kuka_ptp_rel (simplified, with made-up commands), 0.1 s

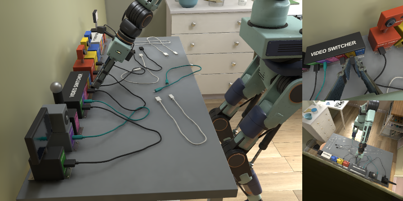R joints -28 50 -13 95 -35 4 57, 685 176 850, 56 1 -83, 0 -100 -1, 18. Torso joints 360. Base. Camera 516 1093 1313, -2 -86 -51, -100 3 -2

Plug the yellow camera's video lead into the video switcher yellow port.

PTP_REL {A1 0.64, A2 0.15, A3 0.71, A4 -0.71, A5 -0.13, A6 0.58, A7 -0.29}
GRIP(10.0)
